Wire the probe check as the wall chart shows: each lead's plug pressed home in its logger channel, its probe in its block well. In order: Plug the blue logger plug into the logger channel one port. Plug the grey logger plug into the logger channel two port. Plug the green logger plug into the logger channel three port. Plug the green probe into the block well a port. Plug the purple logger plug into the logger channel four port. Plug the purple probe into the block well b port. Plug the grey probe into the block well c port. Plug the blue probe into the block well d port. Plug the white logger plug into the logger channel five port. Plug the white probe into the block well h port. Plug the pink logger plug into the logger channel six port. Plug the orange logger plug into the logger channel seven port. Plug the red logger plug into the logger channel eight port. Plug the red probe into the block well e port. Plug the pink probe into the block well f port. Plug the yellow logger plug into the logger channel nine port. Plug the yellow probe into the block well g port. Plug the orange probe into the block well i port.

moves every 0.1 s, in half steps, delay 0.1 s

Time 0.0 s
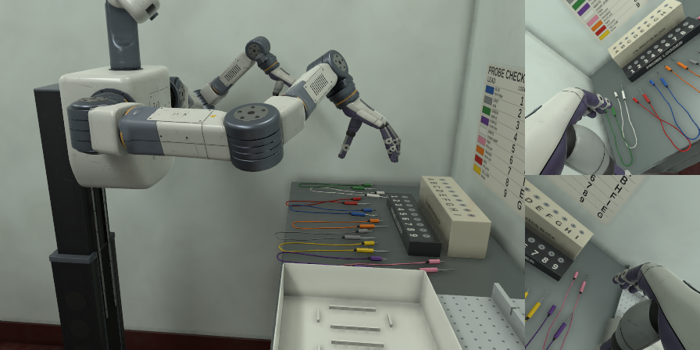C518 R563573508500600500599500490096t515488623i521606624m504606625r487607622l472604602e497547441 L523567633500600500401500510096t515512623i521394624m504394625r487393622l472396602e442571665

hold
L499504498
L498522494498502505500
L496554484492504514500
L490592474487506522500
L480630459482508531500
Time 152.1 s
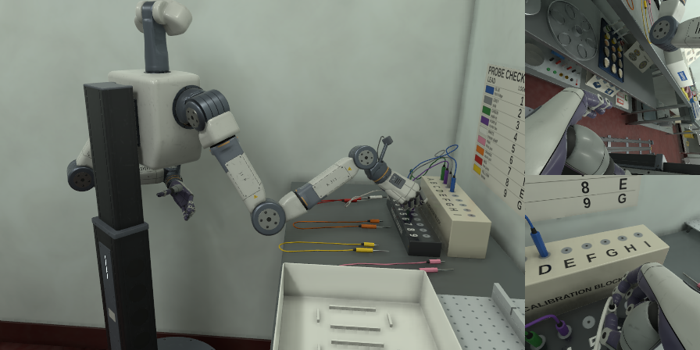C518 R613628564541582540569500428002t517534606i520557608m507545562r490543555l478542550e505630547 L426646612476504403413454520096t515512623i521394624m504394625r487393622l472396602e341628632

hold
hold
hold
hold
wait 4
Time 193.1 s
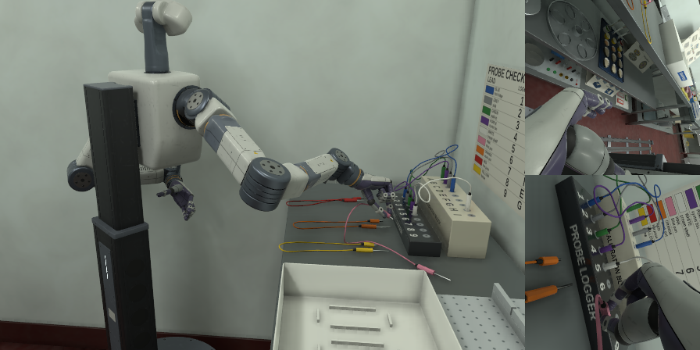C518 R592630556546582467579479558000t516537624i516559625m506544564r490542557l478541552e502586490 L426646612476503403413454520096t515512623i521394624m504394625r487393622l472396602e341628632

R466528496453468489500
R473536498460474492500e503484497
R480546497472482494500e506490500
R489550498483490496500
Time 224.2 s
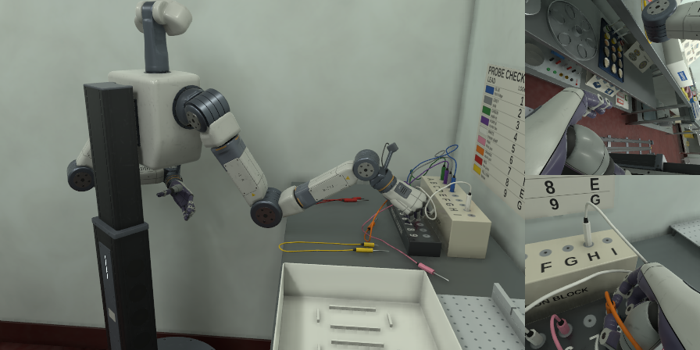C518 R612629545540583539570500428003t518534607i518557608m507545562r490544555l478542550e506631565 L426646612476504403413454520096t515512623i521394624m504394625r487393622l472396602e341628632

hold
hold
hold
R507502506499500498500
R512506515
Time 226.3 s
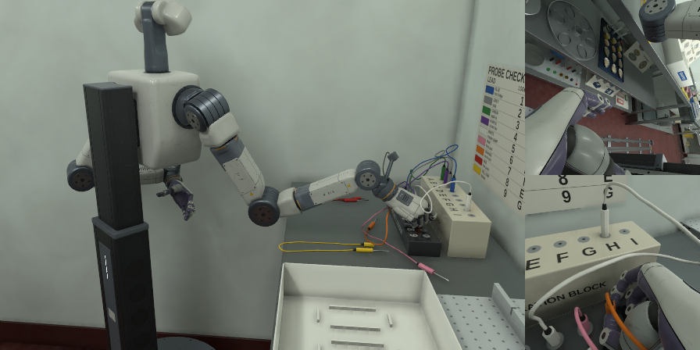C518 R617636552545581538569496428002t518534607i521556608m507545563r490543555l478542550e504632569 L426646612476504403413454520096t515512623i521394624m504394625r487393622l472396602e341628632

Rt502520488i504481488
Rt503522486i505480486
Ri504480486
hold
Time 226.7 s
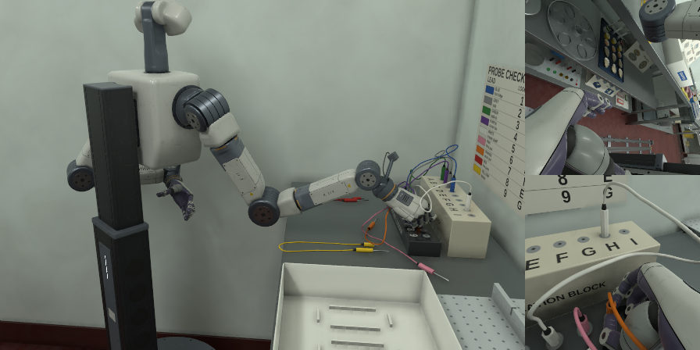C518 R617636552545581538569496428002t518534607i519557608m507545563r490543555l478542550e504632569 L426646612476504403413454520096t515512623i521394624m504394625r487393622l472396602e341628632

hold
hold
hold
R500508500
R500512500
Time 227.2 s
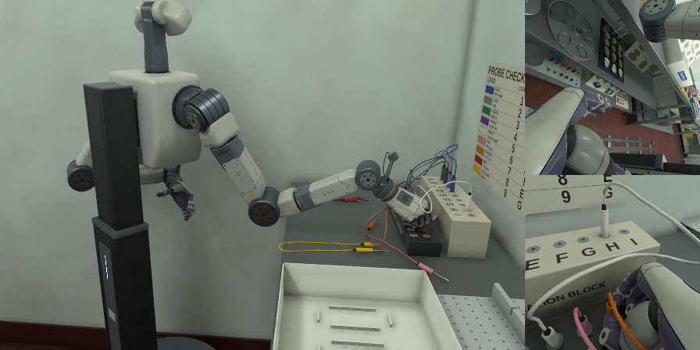C518 R617636552545581538569496428002t518534607i518557608m507545563r490543555l478542550e504631569 L426646612476504403413454520096t515512623i521394624m504394625r487393622l472396602e341628632

R501518502
R501522502
R500524500
R501528502
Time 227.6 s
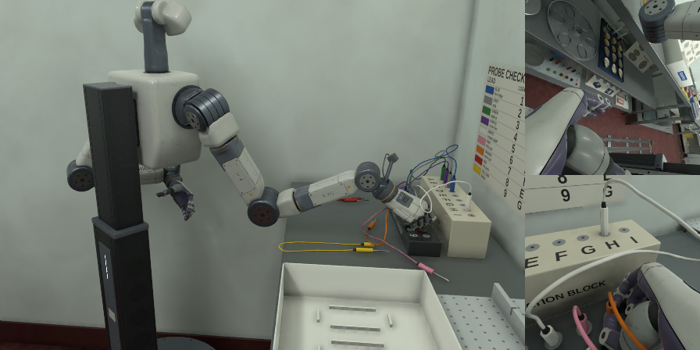C518 R617637552545581538569495428002t518534607i518557608m507545563r490543555l478542550e504632569 L426646612476504403413454520096t515512623i521394624m504394625r487393622l472396602e341628632

R501532502
hold
hold
hold
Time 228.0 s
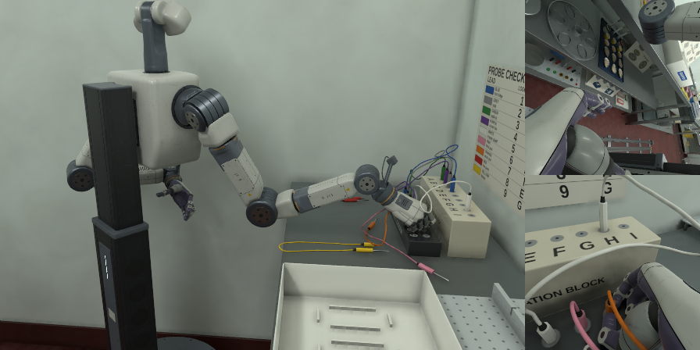C518 R617639552546581538569495428002t519534606i518557608m507545563r490543555l478542550e503632569 L426646612476504403413454520096t515512623i521394624m504394625r487393622l472396602e341628632

R503510503t501522487e499502492
R503500503501498502500t500518490i503484489m500499502r500500502l500499501e500502485
Rt499507496i501496495m500499506r500499504l501499503e499502486
R503498501t498497500i499506499m500499510r500498508l501498507
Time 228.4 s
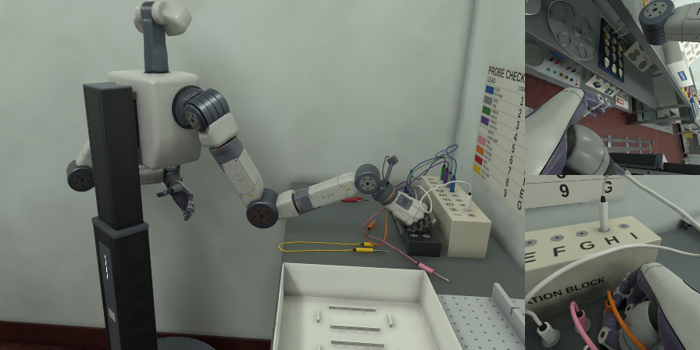C518 R617639552545581538569496428002t519534607i519557608m507544564r490543556l478541551e503632567 L426646612476504403413454520096t515512623i521394624m504394625r487393622l472396602e341628632

R501500502t498494501i498509500m500499509r500498505l501498505
Rt499493502i499509501m500499504l500499503
R500500500t499496500i499505500m500500502r500500502l500500502
Rt500499499i500501500r500500502l500500502
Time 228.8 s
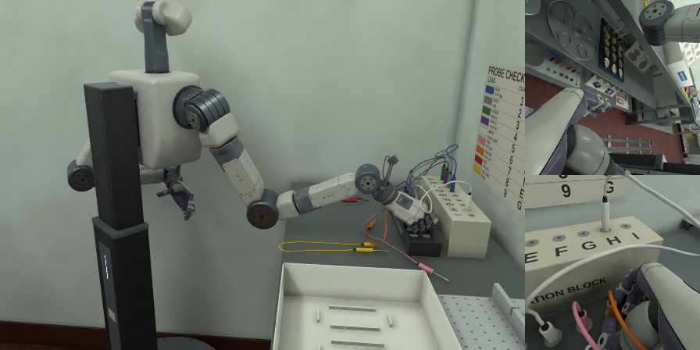C518 R617639552545581538570496428011t517528607i517566608m507543573r490541562l478539557e503633567 L426646612476503403413454520096t515512623i521394624m504394625r487393622l472396602e341628632

Rr500500502
R497496499t499491501i499508500r500500502l500500502
R494486496
R484474493498500501500
R474460493496496501500t500498499l501500500
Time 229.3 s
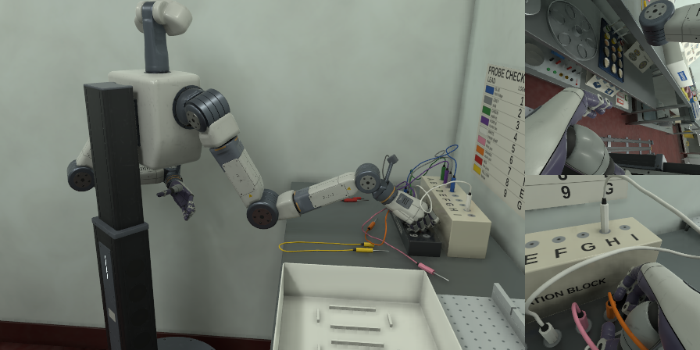C518 R617638552545581538570496428022t516521607i517572608m507543574r490541565l478539559e503632566 L426646612476503403413454520096t515512623i521394624m504394625r487393622l472396602e341628632

R457452504492492501500
R439450520486484501500e472514483
R422458543477476502500e455522457
R411468565472468505500e447524448
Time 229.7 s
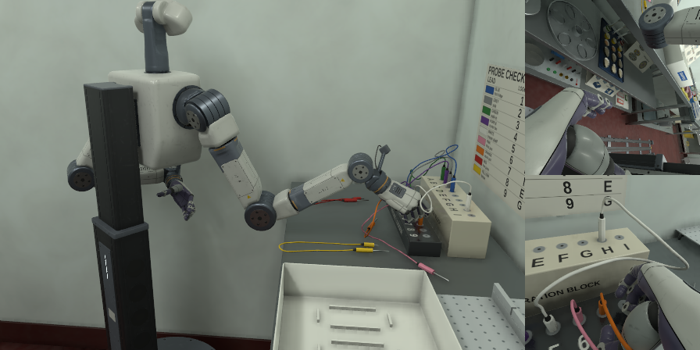C518 R609630552542583536573492432025t517519607i516574608m507543574r490541566l479539559e500634565 L426646612476504403413454520096t515512623i521394624m504394625r487393622l472396602e341628632

R409478581465462505500
R411484591462456506500
R422486597460452507500
R432490600458450508500
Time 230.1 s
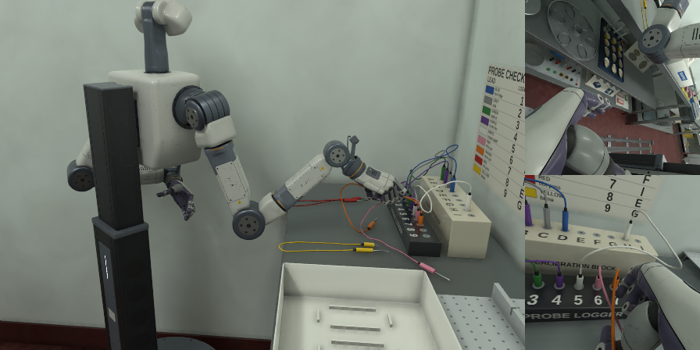C518 R592625565533591526586482453025t517519606i516574608m507543574r490541566l479539559e491638557 L426646612476504403413454520096t515512623i521394624m504394625r487393622l472396602e341628632

R442494600455450507500e503498492
R451496601454450507500e515494500
R464498600454450507500
R475500600454450507500
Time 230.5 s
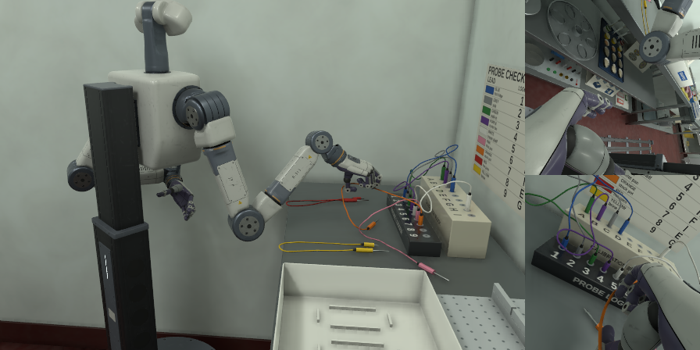C518 R580623583524597507597477489025t517519606i516574608m507543574r490541566l479539559e490638555 L426646612476504403413454520096t515512623i521394624m504394625r487393622l472396602e341628632

R487506598455450507500
R499510595455450507500
R511516594455450507500
R526520593455450507500
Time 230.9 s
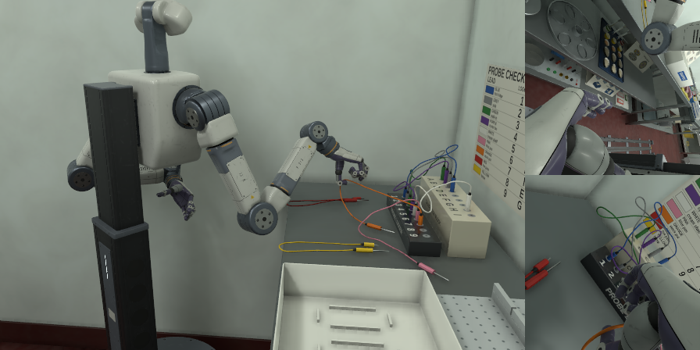C518 R576624601522596484595483527025t516520606i516574608m507543574r490541566l479539559e499634557 L426646612476504403413454520096t515512623i521394624m504394625r487393622l472396602e341628632

R538528586459452505500
R548540578464456506500
R547548559470466505500
R538552541480476504500t502500500
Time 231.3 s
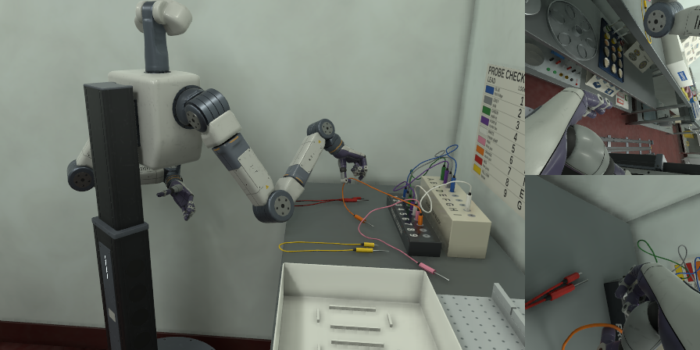C518 R583629616526590465581499558025t516519606i516574608m507543574r490541566l479539559e511628562 L426646612476503403413454520096t515512623i521394624m504394625r487393622l472396602e341628632

R525546525489486500500
R513536512
R506522504
R500512500
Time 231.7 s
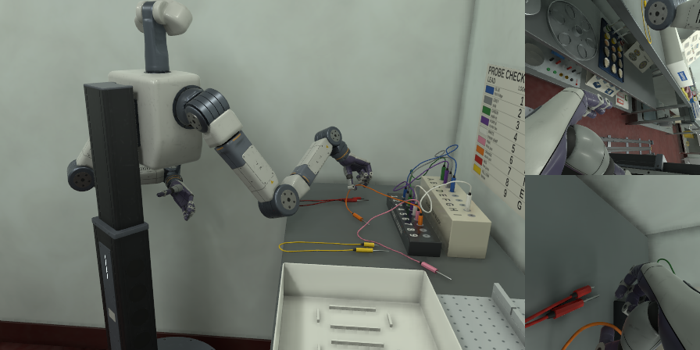C518 R588638622529586458574507567025t517519607i516574608m507543574r490541566l479539559e513626565 L426646612476504403413454520096t515512623i521394624m504394625r487393622l472396602e341628632

R500504500
R500500500500500500500t500500499
R500500500
R500502500
R506516500t499500500
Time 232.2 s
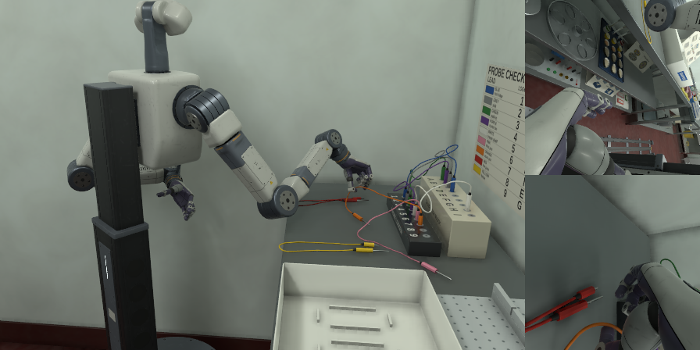C518 R589639622529586459574507567025t517519606i516574608m507543574r490541566l479539559e513626564 L426646612476504403413454520096t515512623i521394624m504394625r487393622l472396602e341628632

R513532499t500499500
R514542499
R512542497
R506536498
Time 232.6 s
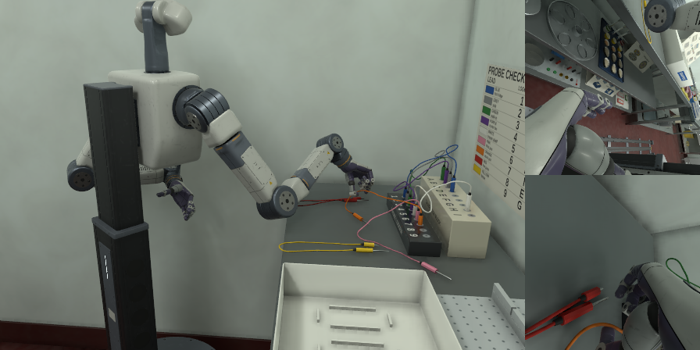C518 R590644622529586459574507567025t517519606i516574608m507543574r490541566l479539559e512627564 L426646612476504403413454520096t515512623i521394624m504394625r487393622l472396602e341628632

R501528497t500500501
R495516493
R492506486
R486502475501500502500t499501500
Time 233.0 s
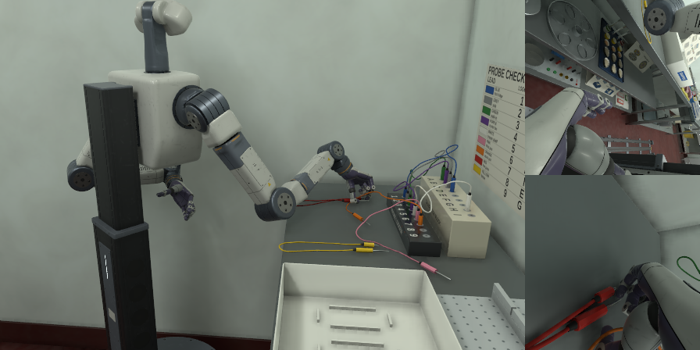C518 R591650621529586459574507567025t517519607i516574607m507543574r490541566l479539559e511628563 L426646612476504403413454520096t515512623i521394624m504394625r487393622l472396602e341628632

R481502469
R476500466
R475500469
R478502476
